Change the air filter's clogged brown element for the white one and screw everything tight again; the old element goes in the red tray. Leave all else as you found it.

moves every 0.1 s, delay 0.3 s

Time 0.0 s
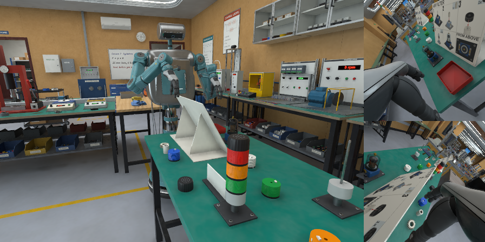C514 R485530531500600500534500406096t515488623i521606624m504606625e420520580 L556543603500600500466500594096t515512623i521394624m504394625e556547675

hold
R497493499 L513492498500495500500
R493481497 L532481496500488500500
R492474496 L542473499500485500500e541480486
R492474496 L541471508500485500500e567464506
R493478498 L539471516500486500500e572453520
R496486499 L538468522500485500500e564446527
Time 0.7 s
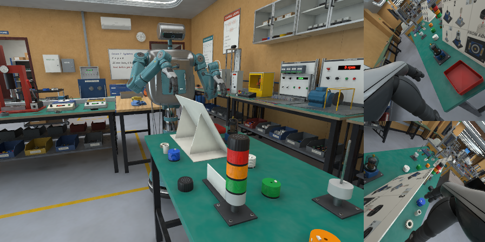C514 R483524530500600500534500406096t515488623i521606624m504606625e420517578 L567537602500600500454500589096t515512623i521394624m504394625e563543670

L537465526500483500500e553443530
L535466526500482500500e541444530
L530471523500483500500e529451526
R500500501 L518482514500489500500e516470515
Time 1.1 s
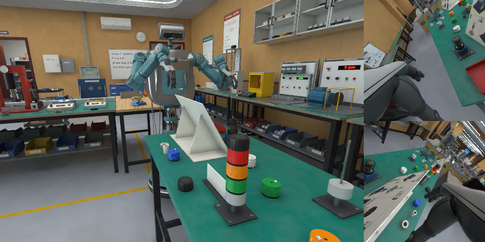C514 R481518530500600500534500406096t515488623i521606624m504606625e420514576 L583524610500600500435500576096t515512623i521394624m504394625e591522679

L506493505
hold
hold
hold
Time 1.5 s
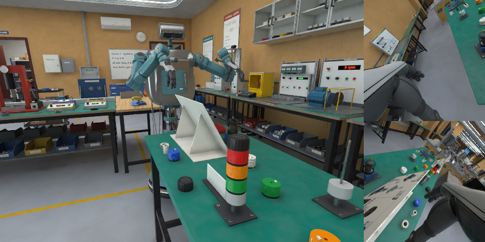C514 R481518530500600500534500406096t515488623i521606624m504606625e420514576 L592515616500600500424500565096t515512623i521394624m504394625e599509686

R500500500 B500499500
L500500500 B502495500
B504488499
B506482499
B507476499
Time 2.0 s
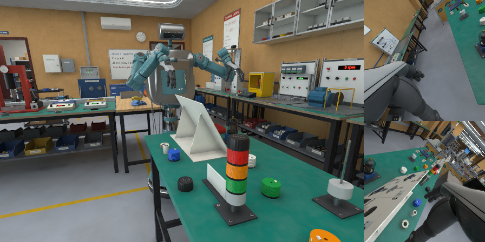C514 R481517530500600500534500406096t515488623i521606624m504606625e419514575 L591515616500600500424500565096t515512623i521394624m504394625e598509685

B509470499
B511465499
B513460498
B514455498
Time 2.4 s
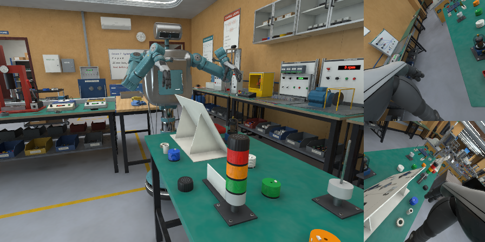C514 R472518523500600500533500406096t515488623i521606624m504606625e411514569 L583516609500600500424500565096t515512623i521394624m504394625e590509679

B515450498
B516446498
B518443497
B519440497
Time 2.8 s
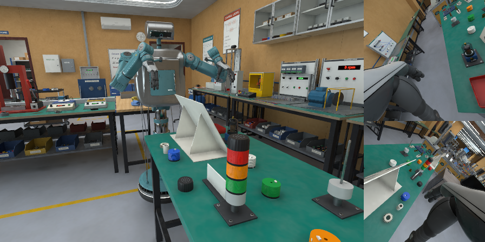C514 R455518511500600500533500406096t515488623i521606624m504606625e394514557 L566516596500600500424500566096t515512623i521394624m504394625e574509666

B520437497
B520434497
B521432497
B522431497
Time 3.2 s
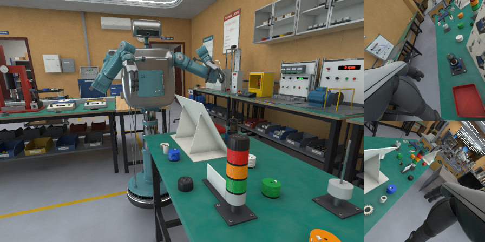C514 R431518495500600500532500405096t515488623i521606624m504606625e371514542 L543516579500600500425500566096t515512623i521394624m504394625e552509649

B522431497
B521430497
B521431497
B521432497
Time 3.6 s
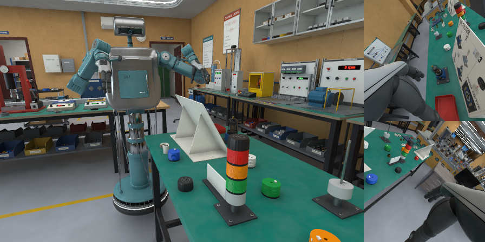C514 R404518476500600500531500405096t515488623i521606624m504606625e345514524 L517515559500600500426500567096t515512623i521394624m504394625e526509629

B521433497
B520435497
B520438498
B519441498
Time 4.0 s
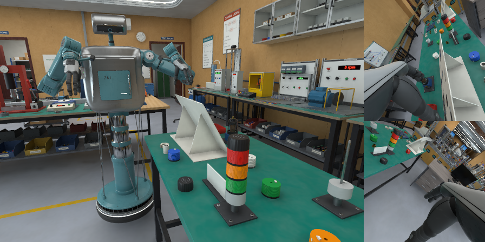C514 R377518458500600500530500405096t515488623i521606624m504606625e318514506 L491515540500600500426500568096t515512623i521394624m504394625e501509610

B517444498
B516448497
B515452498
B513457498
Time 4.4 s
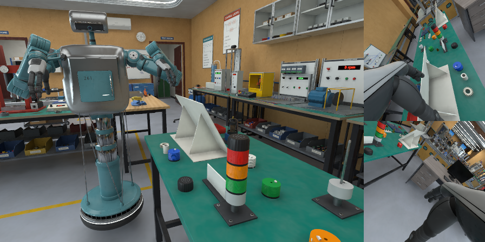C514 R354518442500600500530500405096t515488623i521606624m504606625e295514491 L468515523500600500427500568096t515512623i521394624m504394625e478509593

B512462498
B510467498
B508473499
B507479499
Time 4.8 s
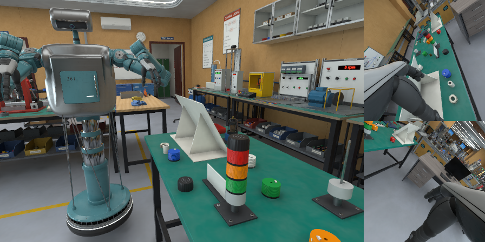C514 R336518431500600500529500404096t515488623i521606624m504606625e278514480 L451515511501600500427500569096t515512623i521394624m504394625e462509581

B505485500
B503491500
hold
hold
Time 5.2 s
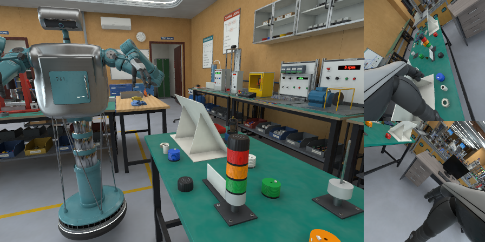C514 R327518425500600500529500404096t515488623i521606624m504606625e269514474 L442515505501600500427500569096t515512623i521394624m504394625e453509575

hold
hold
hold
L511512492500490500500t500497501i500503501m500503500e504491502
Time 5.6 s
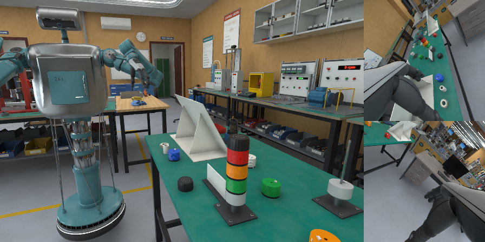C514 R327518425500600500529500404096t515488623i521606624m504606625e268514474 L442515505500600500427500569096t515512623i521394624m504394625e453509574

L525526484500481500500t500492501i500508501m500509500e506484500
L534534478500476500500t500488501i500511501m500512500e506486495
L536537476500476500500t500489500i500512500m500512500e503495487
L537538476499476499500t500489500i500511500m500512500e497508479
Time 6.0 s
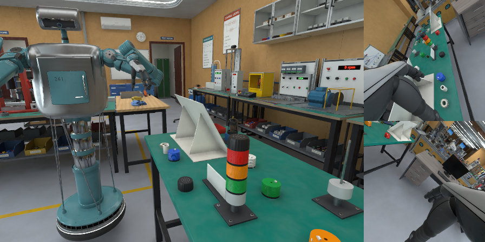C514 R327518425500600500529500404096t515488623i521606624m504606625e268514474 L446520502500600501419500559096t515509624i521398625m504397625e454505575

L538539476499476499500t500488500i500511500m500512500e491518473
L537540476499475500500t500488500i500511500m500512500e487521469
L535542477500475499500t500489500i500506500m500502500
L529547480500476499500t499500500i500501500m500501500
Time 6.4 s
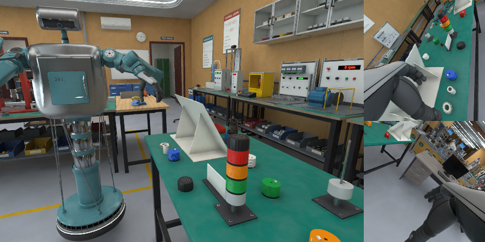C514 R327518425500600500529500404096t515488623i521606624m504606625e268514474 L461536491500600501404500527067t515495624i521413626m504412625e453508566

L522551484499476499500t500501500i500501500m500501500
L514555490499476499500t501485498i500512499m500508499
L506557495500478499500t500499500i500502500m500502500
L502555498500486499500t500492499i500506499m500504499
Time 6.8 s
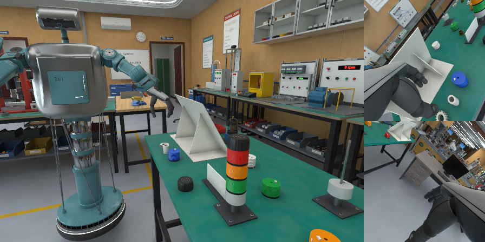C514 R327518425500600500529500404096t515488623i521606624m504606625e268514474 L473555482499600501400499492056t515488624i521418626m504417625e445516553

L500547499t499506500i500495500m500499500
L499529500t500504500
L499511501
hold
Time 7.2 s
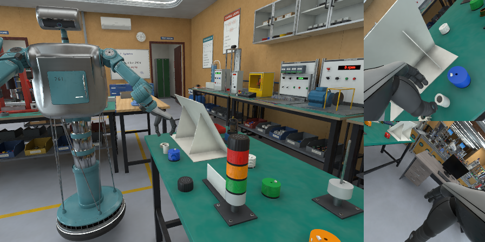C514 R327518425500600500529500404096t515488623i521606624m504606625e268514474 L475577481499600501404500472043t515481624i521425625m504422625e437523545

L500500500
hold
L501506500
L503516500
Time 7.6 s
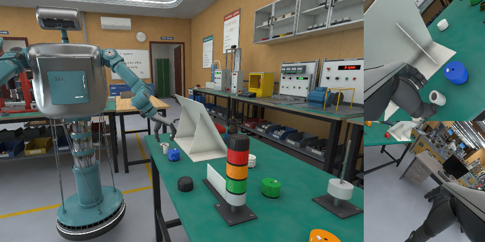C514 R327518425500600500529500404096t515488623i521606624m504606625e268514474 L475580481500600501404500472050t515486624i521421625m504421625e436524545

L504523500t500494500i500505500m500505500
L502524500t500488500i500511500m500510500
L500518500t500488500i500512500m500511500
L500509500t500489500i500512500m500511500
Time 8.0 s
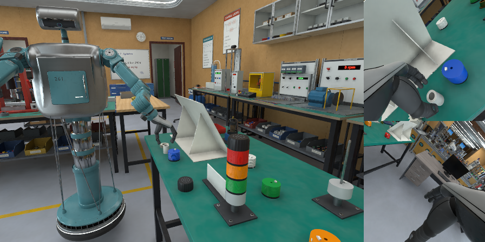C514 R327518425500600500529500404096t515488623i521606624m504606625e268514474 L476585481500600501404500472048t515485624i521421625m504422625e434525544

Lt500501500i500501500m500499500
Lt500497499i500502499m500501500
L500490500t501493498i500503499m500501499e507496504
L500471500t501488497i500508498m500505499
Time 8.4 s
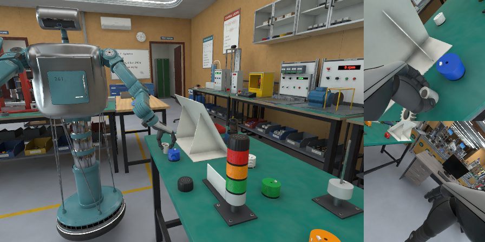C514 R327518425500600500529500404096t515488623i521606624m504606625e268514474 L476590481500600501404500472025t515474624i521434625m504433625e432525543

L495453499500505500500
L486444498500515500500m500505499
L473444497500526500500
L461449496500534500500e520486529
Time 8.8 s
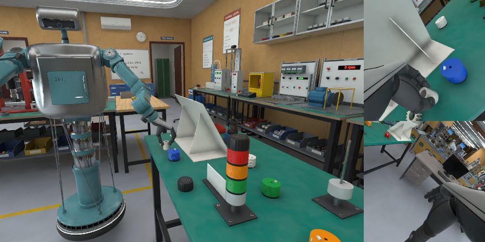C514 R327518425500600500529500404096t515488623i521606624m504606625e268514474 L475579481500600500403500474022t516471623i521436625m504432625e437523546

L453455495501538501500t500492498
L449459495501540501500
L448460494501540501500
L448459494500540501500
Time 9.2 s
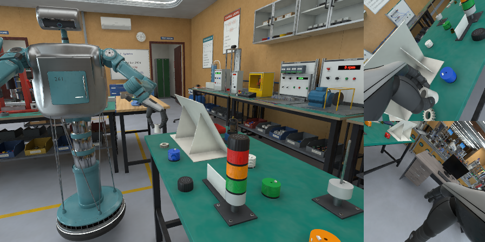C514 R327518425500600500529500404096t515488623i521606624m504606625e268514474 L461558479501600500402501518022t516471623i521436624m504433625e445518557

L448458493500540501500
L448459494500541501500
L448458493500541501500
L448458493500540501500e504486483
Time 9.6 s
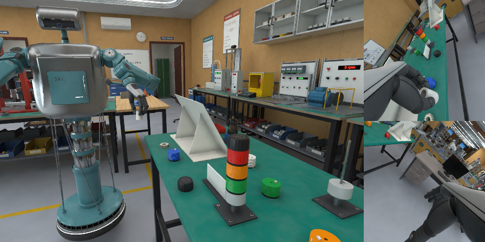C514 R327518425500600500529500404096t515488623i521606624m504606625e268514474 L439541478501600500427501569022t516471623i521436624m504433625e449512560

L449460493500540501500e502486479
L453463494500540500500
L465472495500532501500
L483486497500517501500
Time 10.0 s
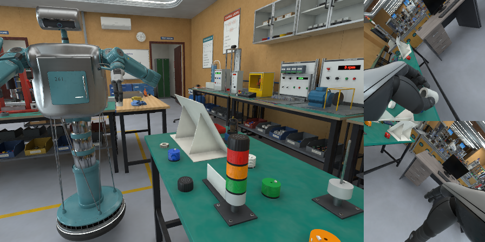C514 R327518425500600500529500404096t515488623i521606624m504606625e268514474 L418524476501600500477500597022t516471623i521436624m504433625e451507554

L496496499
hold
hold
hold
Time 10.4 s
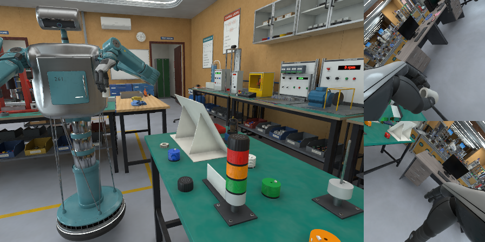C514 R327518425500600500529500404096t515488623i521606624m504606625e268514474 L409517476501600500506500600022t516471623i521436624m504433625e450505549

L500500499 B499502499
B498505498
B496509497
B494513496
B492517494
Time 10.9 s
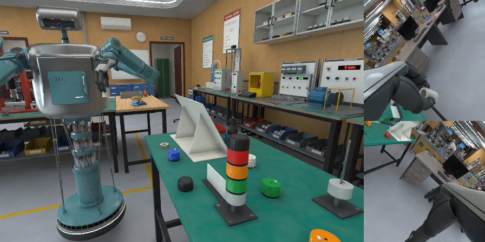C514 R327518425500600500529500404096t515488623i521606624m504606625e269514474 L409517476501600500506500600022t516471623i521436624m504433625e451505549

B491520493
B489523492
B487526490
B486530489
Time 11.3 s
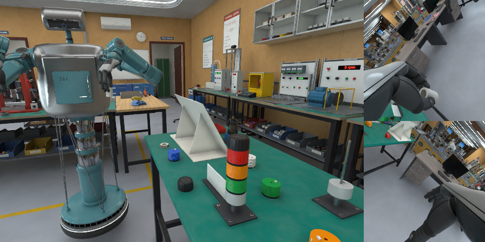C514 R330518430500600500527500404096t515488623i521606624m504606625e273514480 L413517480501600500507500600022t516471623i521436624m504433625e456505552

B485533488
B483536487
Lt499492498m501505498 B482539485
B481543484
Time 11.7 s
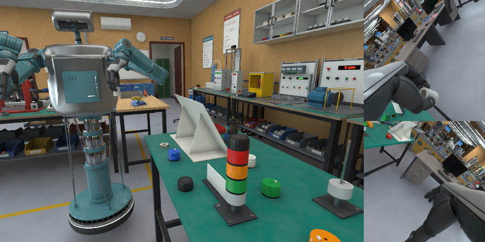C514 R336518440500600500524500403096t515488623i521606624m504606625e281514491 L421517486501600500511500599022t516471623i521436624m504433625e466505557

B479545484
B478548483
B477551482
B476553480
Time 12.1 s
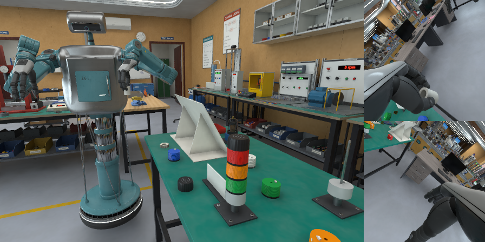C514 R346518452500600500519500402096t515488623i521606624m504606625e292514507 L432517495500600500515500599022t515471623i521436624m505433625e481505564

B475555480
B474557479
B473559478
B472561478
